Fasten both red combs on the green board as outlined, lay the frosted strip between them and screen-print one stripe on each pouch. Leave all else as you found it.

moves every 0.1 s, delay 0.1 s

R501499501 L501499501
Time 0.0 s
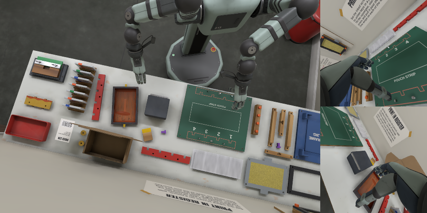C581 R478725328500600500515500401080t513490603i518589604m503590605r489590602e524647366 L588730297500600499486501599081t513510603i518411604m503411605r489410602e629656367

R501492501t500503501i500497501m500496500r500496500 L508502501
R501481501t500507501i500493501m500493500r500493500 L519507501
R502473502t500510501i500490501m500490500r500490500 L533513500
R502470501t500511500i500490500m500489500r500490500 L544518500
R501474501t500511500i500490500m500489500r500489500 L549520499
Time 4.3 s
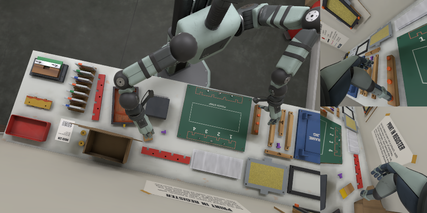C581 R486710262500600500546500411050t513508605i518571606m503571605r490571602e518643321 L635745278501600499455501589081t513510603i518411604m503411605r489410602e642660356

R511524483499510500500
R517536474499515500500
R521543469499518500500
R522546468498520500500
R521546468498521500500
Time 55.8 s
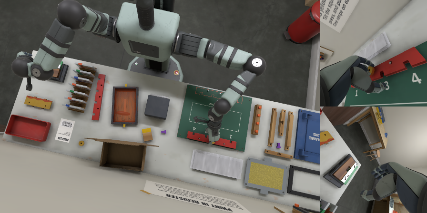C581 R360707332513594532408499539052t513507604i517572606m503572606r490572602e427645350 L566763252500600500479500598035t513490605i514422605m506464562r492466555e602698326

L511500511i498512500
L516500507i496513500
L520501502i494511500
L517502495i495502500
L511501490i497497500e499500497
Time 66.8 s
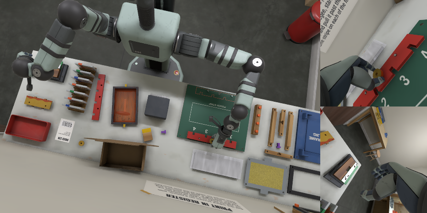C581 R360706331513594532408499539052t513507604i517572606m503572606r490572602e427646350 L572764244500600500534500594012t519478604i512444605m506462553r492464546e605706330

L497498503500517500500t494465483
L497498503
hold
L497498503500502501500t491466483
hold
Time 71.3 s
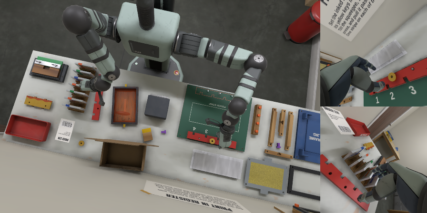C581 R413745309496600505401496513070t513498604i517581606m503581606r490581602e431647346 L574745246500600500489500599024t512486604i513434606m505464562r492466555e602697328

R508526499
R504517500498499500500
R501508500
hold
R499500501
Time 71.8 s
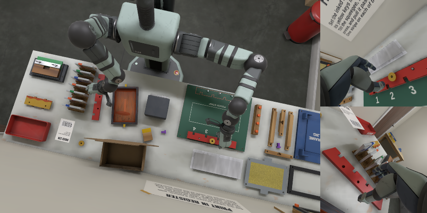C581 R416756308495600501401495510070t513498604i517581606m503581606r490581602e433653337 L574745246500600500489500599024t512486604i513434606m505464562r492466555e602697328

hold
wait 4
R498500502
R497500502
hold
hold
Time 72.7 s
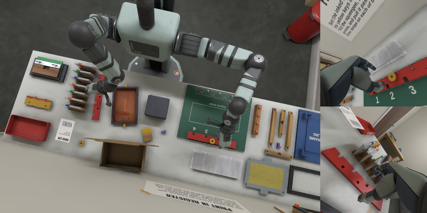C581 R416756308495600501401495511070t513498604i517581606m503581606r490581602e432653337 L574745246500600500489500599024t512486604i513434606m505464562r492466555e602697328

hold
R499509498
R498518495
R498521495
R498519497
R499516500
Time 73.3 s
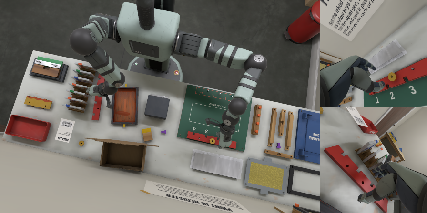C581 R415762306495600501401495511070t513498604i517581606m503581606r490581602e433658331 L574745246500600500489500599024t512486604i513434606m505464562r492466555e602697328

R500515501
R500513501
R499511501
R499506501
hold
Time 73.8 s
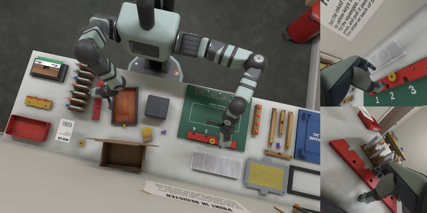C581 R415770305495600501401495511071t512497604i517581606m503581606r490581602e434664326 L574745246500600500489500599024t512486604i513434606m505464562r492466555e602697328

hold
hold
hold
Rt500505500i500498499m500497499r500497500
Rt500506500i500497499m500496499r500496500
Ri500497500m500495500r500496500
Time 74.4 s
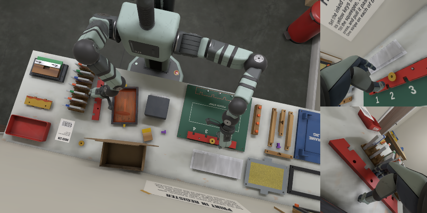C581 R415770305496600500401496511069t512498604i517579605m503579605r490579602e433664326 L574745246500600500489500599024t512486604i513434606m505464562r492466555e602697328

Rt500507500i500495500m500494500r500495500
Rt500507500i500494500m500495500r500495500
Rt500507500m500495500r500495500
Rt500507500i500495500m500495500r500495500
Rt500507500i500494500m500495500r500495500
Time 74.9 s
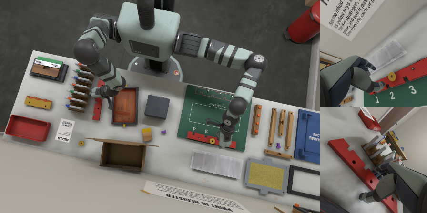C581 R415770305496600500401496511057t512502604i517572605m503572605r490572602e433664326 L574745246500600500489500599024t512486604i513434606m505464562r492466555e602697328

Rt500508500m500495500r500495500
Rt501507501i500495500m500495500r500495500
R499502502t501508501i500495500m500495500r500495500
Ri500495500m500495500r500495500
Rt500506500i500495500m500495500r500495500
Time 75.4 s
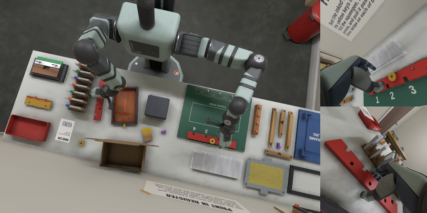C581 R415770305496600500401496511046t512505604i517565605m503565605r490565602e433664326 L574745246500600500489500599024t512486604i513434606m505464562r492466555e602697328

Ri500495500m500495500r500495500
Rt500506500i500495500m500495500r500495500
Ri500495500m500495500r500495500
Ri500495500m500495500r500495500
Rt500507500i500495500m500495500r500495500
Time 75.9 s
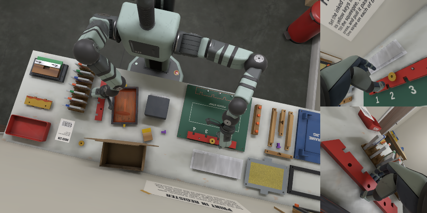C581 R415770305496600500401496511039t512506604i517557605m503557605r490557602e433664326 L574745246500600500489500599024t512486604i513434606m505464562r492466555e602697328

Ri500495500m500495500r500495500
Rt500502500i500495500m500495500r500494500
Rt501508500i500497499m500499499r500499499
Rt501522498i500492497m500497498r500497499
Rt502534494i500487495m500495497r500496499
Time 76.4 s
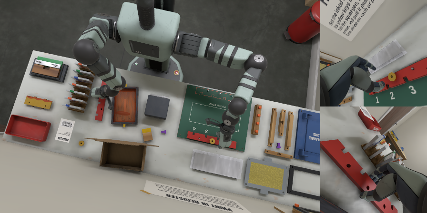C581 R415770305496600500401496511035t512505604i517552605m503553605r490552602e433664326 L574745246500600500489500599024t512486604i513434606m505464562r492466555e602697328

Rt503537492i499486494m501493497r500497499
Rt503537491i499483494m501491497r500495498
Ri499483493
Ri500482493
Rt502536491
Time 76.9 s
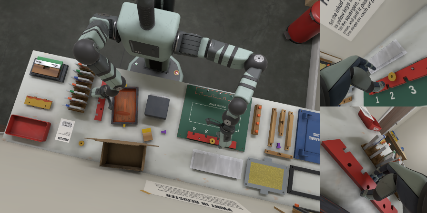C581 R415770305496600500401496511032t513508604i517552605m504552605r489552602e433664326 L574745246500600500489500599024t512486604i513434606m505464562r492466555e602697328

hold
R499496501 L495495505t500503500i500498500
R499485501 L487488511
R499473501 L478478518i500498500
R499465502 L471470525
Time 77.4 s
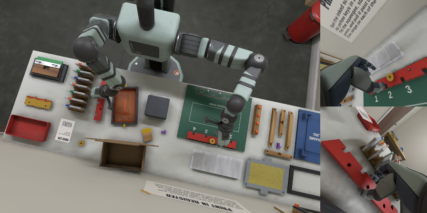C581 R415766305495600501401495511032t513508604i518552605m504552605r489552602e433662328 L570742248500600500489500599028t512488604i513433606m505464562r492466555e602696328

R499458502500500501500e497476528 L466466529
R499449500 L464465529501500500500e486464501
R499448500 L464466528e482457505
R499454501 L465467528501499499500e480457508
R499464501 L473475521e483469505
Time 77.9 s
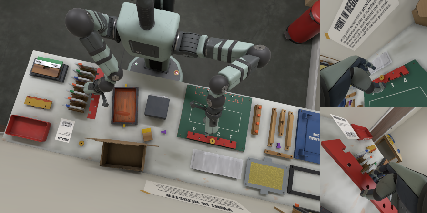C581 R415741305495600501401495510032t513508604i518552605m504552605r489552602e432648345 L552724263500600500489500599028t512489604i513432606m505464562r492466555e596680329

R500475500 L487488510e492486502
R500486499
hold
hold
hold
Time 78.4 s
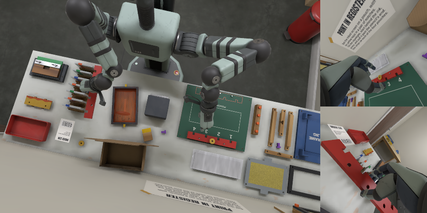C581 R415732305495600501401495510032t513508604i518552605m504552605r489552602e434644353 L547719266501600500488500599028t512489604i513432606m505464562r492466555e592672331

hold
R499499502
L498501501
L488507499
L477515496
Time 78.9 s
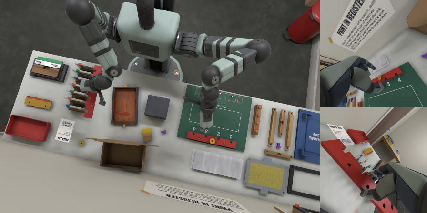C581 R415732305495600501401494510032t513508604i518552605m504552605r489552602e434644353 L546720267500600500488500599028t512489604i513432606m505464562r492466555e592672331

Rt500536491r501495498 L465523494
L458529493500500501500
L461527493
L468523494
L477516497
